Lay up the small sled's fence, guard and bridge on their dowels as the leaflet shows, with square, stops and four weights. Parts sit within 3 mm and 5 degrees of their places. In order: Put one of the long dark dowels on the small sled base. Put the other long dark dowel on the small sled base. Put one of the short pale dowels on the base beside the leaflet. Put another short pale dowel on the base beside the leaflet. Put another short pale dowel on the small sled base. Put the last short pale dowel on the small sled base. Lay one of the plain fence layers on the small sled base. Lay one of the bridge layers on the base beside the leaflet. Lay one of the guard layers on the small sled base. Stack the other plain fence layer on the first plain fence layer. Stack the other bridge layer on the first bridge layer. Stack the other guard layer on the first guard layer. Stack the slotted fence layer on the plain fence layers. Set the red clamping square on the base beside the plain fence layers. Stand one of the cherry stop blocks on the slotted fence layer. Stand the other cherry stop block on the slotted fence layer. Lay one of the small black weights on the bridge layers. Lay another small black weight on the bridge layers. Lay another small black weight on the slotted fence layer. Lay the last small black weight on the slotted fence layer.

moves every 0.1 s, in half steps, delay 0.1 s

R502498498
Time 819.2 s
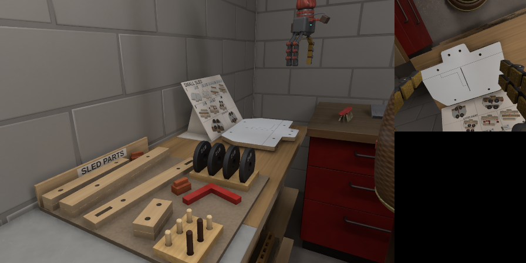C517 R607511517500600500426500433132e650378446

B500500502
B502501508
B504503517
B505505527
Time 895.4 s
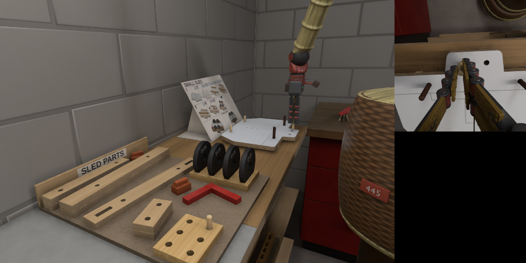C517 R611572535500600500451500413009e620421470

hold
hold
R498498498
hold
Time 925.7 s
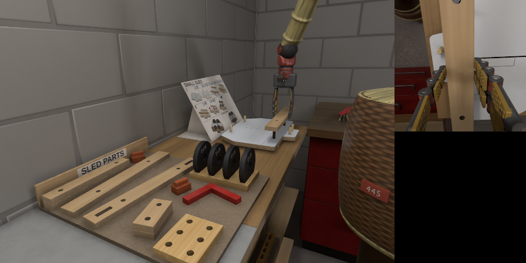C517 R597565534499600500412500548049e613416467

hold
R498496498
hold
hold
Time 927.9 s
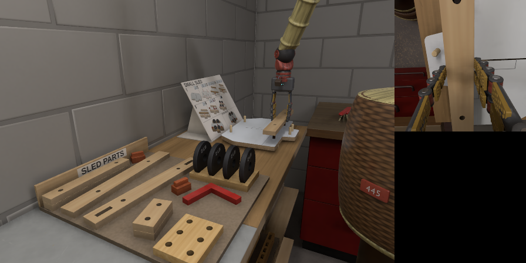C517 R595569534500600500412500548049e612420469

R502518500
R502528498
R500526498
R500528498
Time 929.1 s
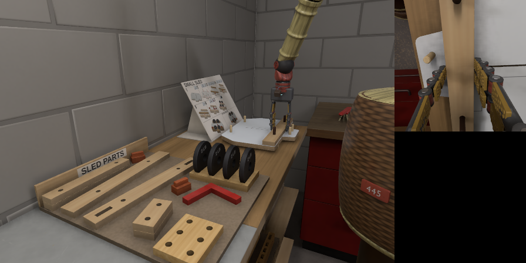C517 R595580535500600500412500548049e611428473

hold
hold
hold
hold
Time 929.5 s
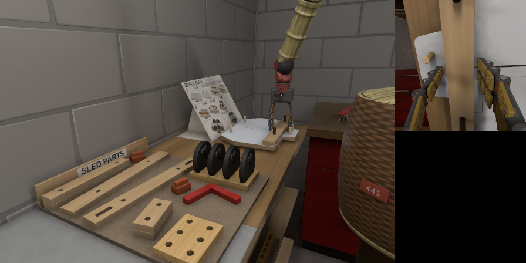C517 R595581535500600500412500548064e611428473

R500496496
hold
hold
hold
R500472498
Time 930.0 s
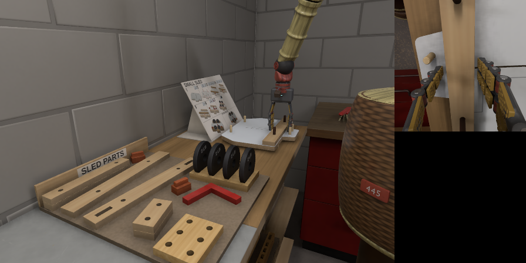C517 R595581535500600500412500548064e611428473

R498444496
R485416489
R471408476500500500486
R444422461502500502500
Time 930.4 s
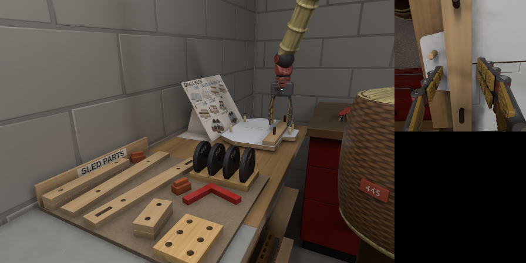C517 R593570533500600500413500548064e611418467

R423448448
R408478437500500502500
R404494437500500504500
R404504435
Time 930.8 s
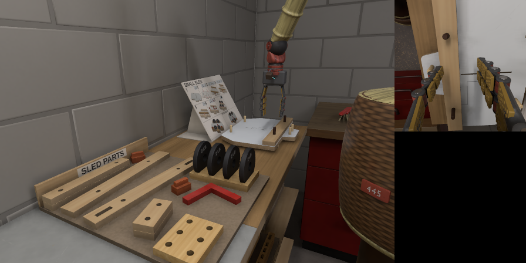C517 R575561521499600502413498549054e602411458

R406502435500500504500
R406500437500500506500
R408502435
R408504435500500504500
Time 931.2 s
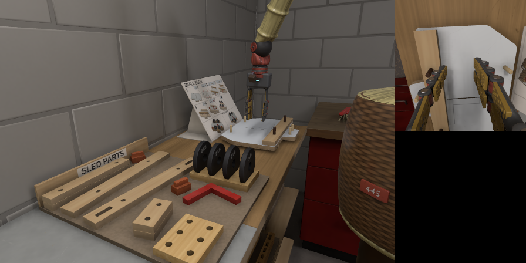C517 R558562510497600502413496549050e591410452

R408504437502500504500
R408502437502500506500
R408502435
R408500437500500506500
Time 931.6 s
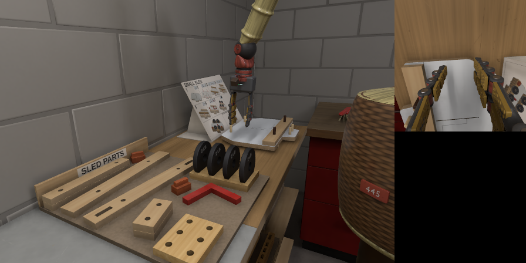C517 R538563497495600504413494549050e581411445

R408502437
R408502437500500504500
R408502435500500504500
R408502435500500506500
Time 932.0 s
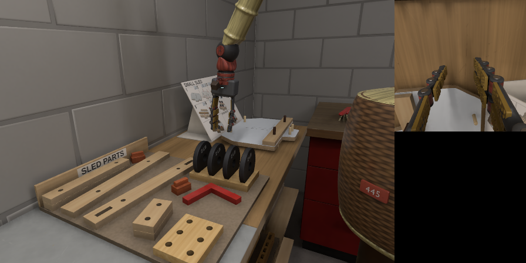C517 R519564485493600505413492549050e570413437

R408502437500500506500
R408502437
R406500437502500506500
R408502435
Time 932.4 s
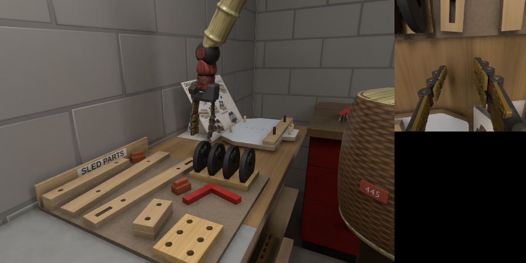C517 R496565470491599506413489549050e560416430

R410500437502500506500
R410500437
R408500437500500504500
R408502437500500504500
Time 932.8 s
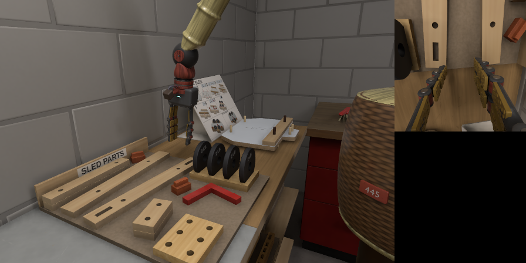C517 R480566459489599507414487549050e551422422

R408502437500500506500
R410502437502500506500
R410500437
R410500435502500504500
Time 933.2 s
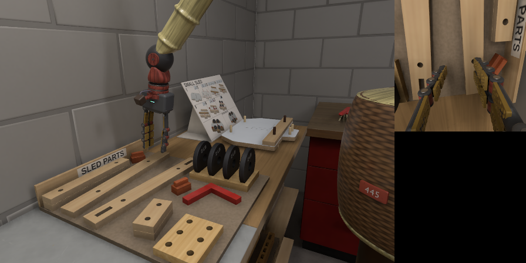C517 R460568446487599508414484549050e542429414

R408500437500500506500
R408502437
R410500437500498506500
R412502437502500506500
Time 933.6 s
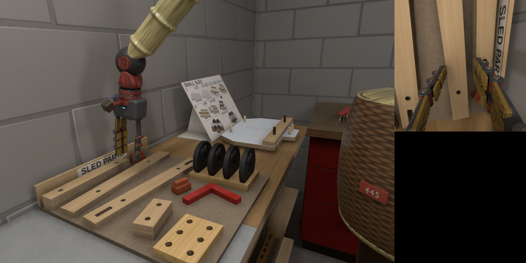C517 R440569433485599509414483549050e533440406

R418500441
R435500454502500504500
R454498469
R479496485
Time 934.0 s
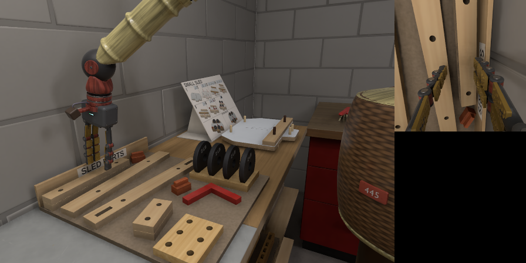C517 R424570422484598511415480548050e527451400

R496494494
hold
hold
hold
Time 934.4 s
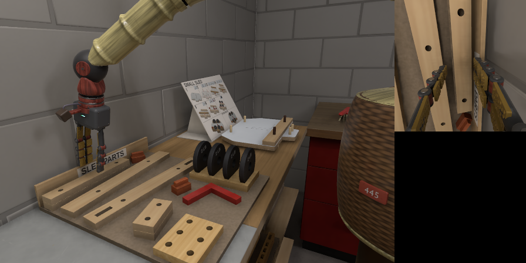C517 R422570421483598511415480548050e527452400

hold
R504496498
R506494500
hold
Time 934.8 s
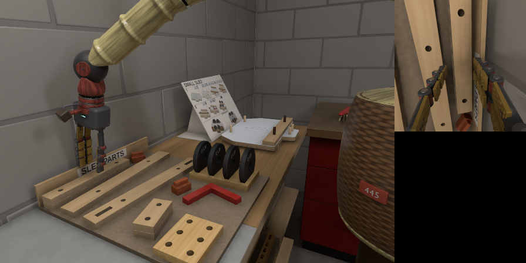C517 R422570421483598511415480548050e527452400

hold
hold
R506512496
R508530496500500502500
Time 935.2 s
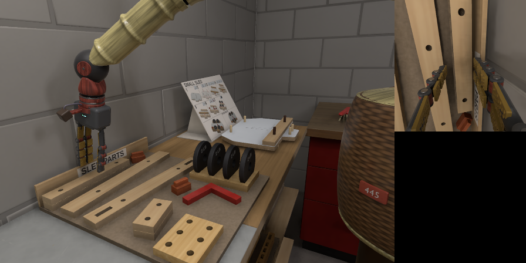C517 R423571421483598510415480548050e527452400

R510536495
R506524498
R504512498
R506508498
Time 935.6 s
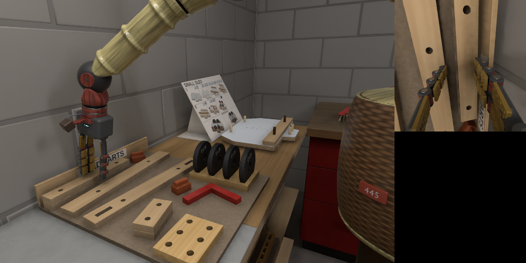C517 R423577421482598510415479548050e526456400

R510502497
R516500497
R518496497
R520496497
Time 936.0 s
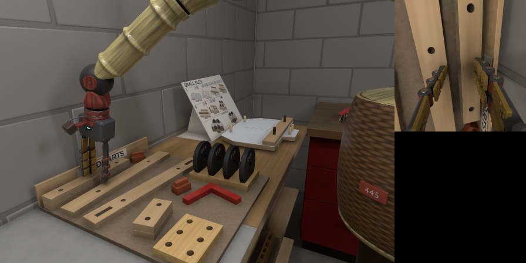C517 R425578420482598511415479548050e527454400

R520496497
R518496499
R514496499
hold
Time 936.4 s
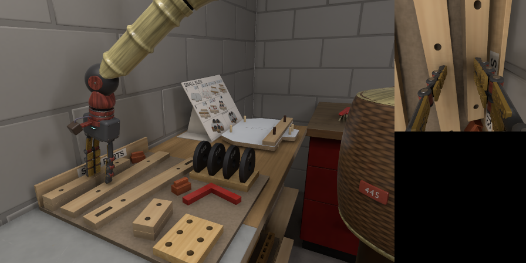C517 R428578420482598511415479548050e528451400

hold
hold
R496490498
R490484501498498500500
R482484501
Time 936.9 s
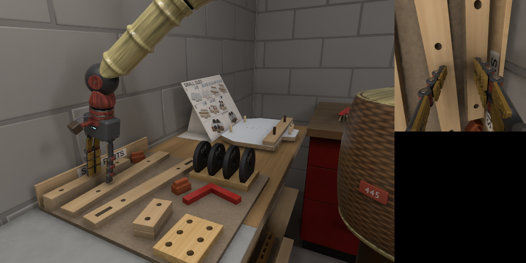C517 R426576420482598510415479548050e528452400

R482494503
R488504501
R494506500
R502506498500500500500
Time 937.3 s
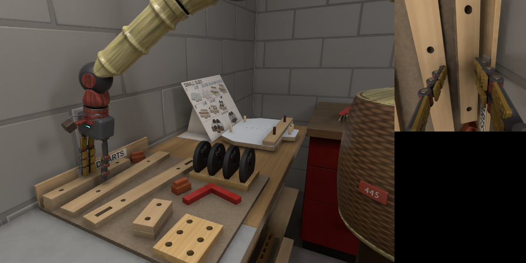C517 R423578421482598509414480548050e526456400

R504502498
hold
R504502500
hold
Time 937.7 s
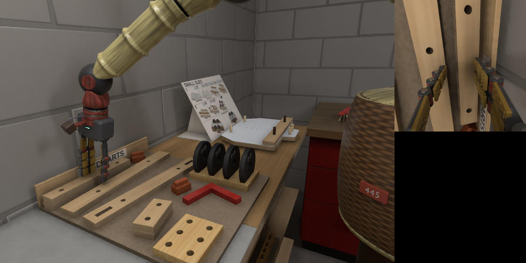C517 R423578421482598510415479548050e526457400

hold
R510502497
R516502497
R520502499
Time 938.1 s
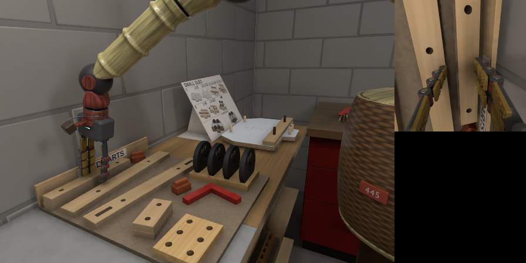C517 R424578421481598510415479547051e527456400

R524502499
R524502499
R522502499
hold
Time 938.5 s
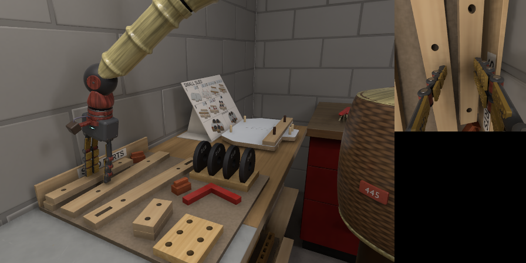C517 R427578421481598510415479547051e528453400

hold
R508502498
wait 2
R512502497
R514502497
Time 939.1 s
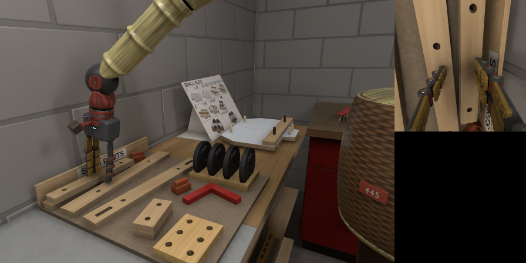C517 R427578421481598510415479547051e528452400

R516502497
R514500497
R512488497
R508474502500502496496
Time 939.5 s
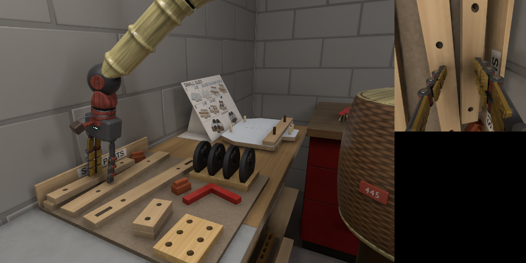C517 R429578420481598510414479547051e529450400

R505460516498502494500
R506458532493502488500
R509466548489502485500
R511476557487504481500
